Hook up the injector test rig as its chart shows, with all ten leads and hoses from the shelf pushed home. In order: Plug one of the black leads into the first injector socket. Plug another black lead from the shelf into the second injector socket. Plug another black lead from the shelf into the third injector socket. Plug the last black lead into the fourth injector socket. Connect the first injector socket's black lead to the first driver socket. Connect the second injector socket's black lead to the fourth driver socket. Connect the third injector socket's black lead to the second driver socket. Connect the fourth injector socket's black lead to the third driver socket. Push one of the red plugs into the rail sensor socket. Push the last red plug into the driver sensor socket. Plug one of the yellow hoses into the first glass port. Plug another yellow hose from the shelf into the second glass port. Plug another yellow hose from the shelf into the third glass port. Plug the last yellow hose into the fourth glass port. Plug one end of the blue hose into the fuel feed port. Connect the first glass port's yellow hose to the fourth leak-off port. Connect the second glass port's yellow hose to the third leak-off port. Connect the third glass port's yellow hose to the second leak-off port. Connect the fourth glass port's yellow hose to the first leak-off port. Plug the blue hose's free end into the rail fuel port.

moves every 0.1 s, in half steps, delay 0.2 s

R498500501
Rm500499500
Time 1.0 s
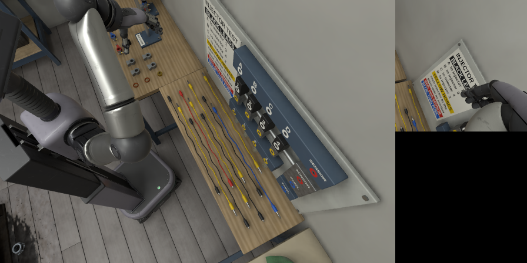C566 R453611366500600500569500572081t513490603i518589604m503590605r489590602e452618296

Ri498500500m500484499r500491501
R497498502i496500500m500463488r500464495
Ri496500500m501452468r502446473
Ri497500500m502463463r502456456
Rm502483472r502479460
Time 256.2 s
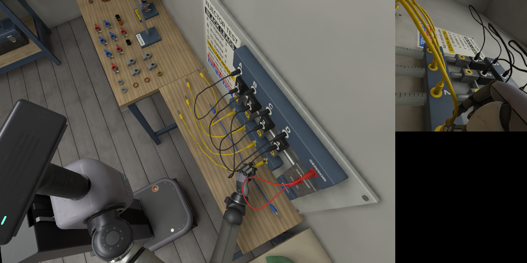C566 R536716304572528563467433567004t513528605i513551605m505537562r492534555e485679203

R519498508t500506498i500496499m500499500r500499500
R525498513t500501499i500501500r500500501
R532498516t500508497i501493498r500500499
R535502516t501516494i503485494m500500497r500500498
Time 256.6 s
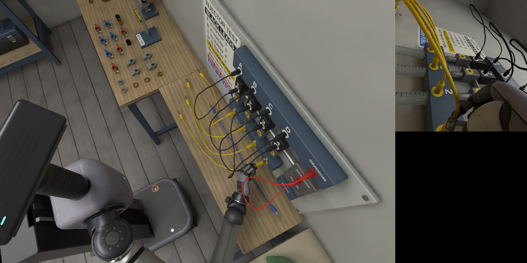C566 R537716304572528563467433567000t513533604i514547604m505537561r492534555e486679204

R539502518t499510497i501491497
R543502520t499506499i500495499r500500498
R536504521t499507498i500495498
R517500509t499507498i500496499r500501499
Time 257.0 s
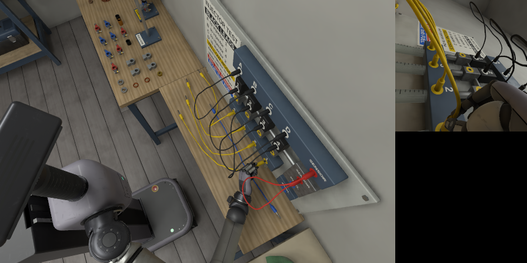C566 R539716305572528564467433567000t515533604i515547605m505536560r492534553e487679206

R506500505
R504500505i500496499
hold
hold
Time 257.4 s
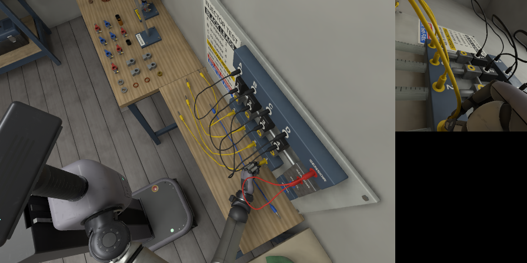C566 R540716306572528564467433567000t514532604i514547604m505536559r492534552e488679207

Ri501495498
Rt500509497i501494498m500500499
hold
R504500505t499505498i500497499m500500501
R500500503t499497499i499503500m500500502r500499502
Rt499492500i499507501m500499503r500499503
R497498500t499492501i499508501m500500502r500499503
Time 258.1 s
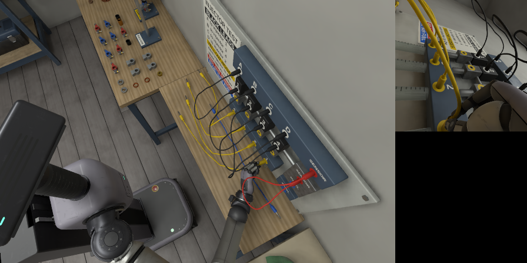C566 R540716305572528563467433567000t514532604i514547604m506536558r492535552e488679207

R483492488t499493501i499507501m500500502r500500502
R468488471498502501500t500497500
R461498449494514505500t500499500i500501500
R462514431488526511500i500499500
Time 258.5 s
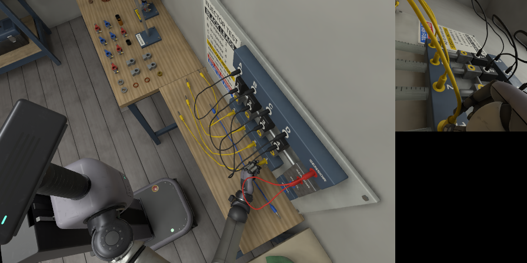C566 R540716305572528563467433567008t513525604i513555605m506536561r492533555e487679206

R469530423485536514500
R478536424482538516500
R484536432482540516500
R488530438483540518500
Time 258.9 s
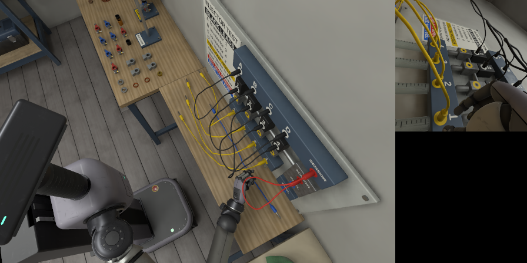C566 R534718294578535552480436574009t513524604i513555605m506536562r492534555e480676196

R493522448483540518500
R498516454482540519500
R502508466482540519500
R505502474482540519500
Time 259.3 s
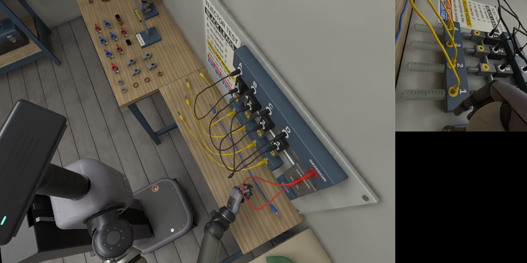C566 R532724282583547528505443582009t513524604i513555605m506536562r492534555e475675190

R509498483482540519500e510506510
R510494487480540520500
R514496489481538522500
R514498489480538523500
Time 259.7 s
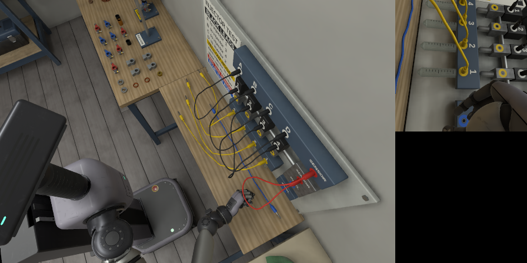C566 R533725275581558503531453583009t513524604i513555605m506536562r492534555e475674190

R519506488481538525500
R522512486481538525500
R526518485483536523500
R532522486483536523500
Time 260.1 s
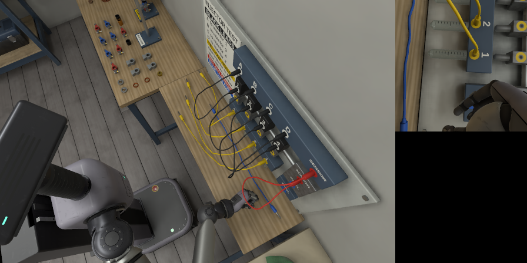C566 R535725272570567478555468578009t513524604i513555605m506536562r492534555e479674194

R544522492484538525500
R557518499485540524500
R573510510487540520500
R579502515489536516500
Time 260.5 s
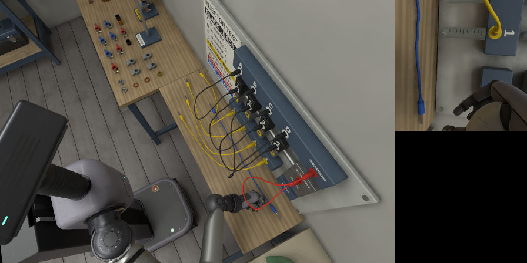C566 R540729269553573457574485566009t513524604i513555605m506536562r492534555e486675202

R568504511493528510500
R550510502496518508500e516512541
R525512496498510504500e507514522
R509506496
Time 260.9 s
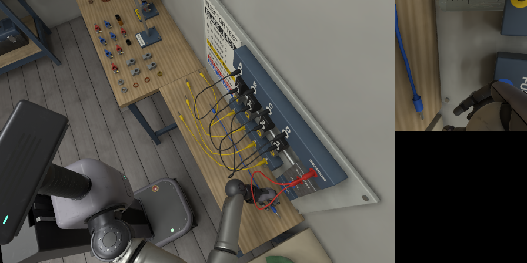C566 R553731270533574442588498548009t513524604i513555605m506536562r492534555e493675216

hold
hold
hold
R498510504499496498500
